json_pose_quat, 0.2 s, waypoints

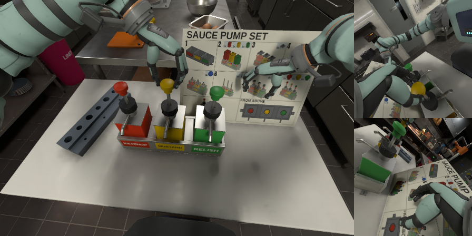R 539 -197 168, 0 1 -100, 49 87 0, 50, tips 12 8 104, 20 70 105, 5 70 105. L 446 57 266, -23 -1 -97, 0 100 -1, 25, tips 12 -18 105, 20 -57 105, 5 -55 106. Base. Head 6 41. Camera 189 8 480, 59 8 -80, 10 -100 -2
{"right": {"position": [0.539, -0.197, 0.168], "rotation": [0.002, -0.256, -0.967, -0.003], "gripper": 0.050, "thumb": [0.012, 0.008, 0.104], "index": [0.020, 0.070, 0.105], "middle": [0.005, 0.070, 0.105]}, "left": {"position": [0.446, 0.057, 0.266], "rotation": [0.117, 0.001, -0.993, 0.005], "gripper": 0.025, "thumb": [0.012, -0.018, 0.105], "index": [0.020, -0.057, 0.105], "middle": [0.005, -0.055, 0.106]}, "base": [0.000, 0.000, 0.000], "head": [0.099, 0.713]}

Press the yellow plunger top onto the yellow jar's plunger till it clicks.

{"right": {"position": [0.540, -0.197, 0.168], "thumb": [0.013, 0.007, 0.104]}, "left": {"position": [0.447, 0.058, 0.258], "rotation": [0.114, 0.000, -0.993, 0.006], "gripper": 0.011, "thumb": [0.013, -0.035, 0.101], "index": [0.019, -0.049, 0.103], "middle": [0.005, -0.046, 0.102]}, "head": [0.099, 0.714]}
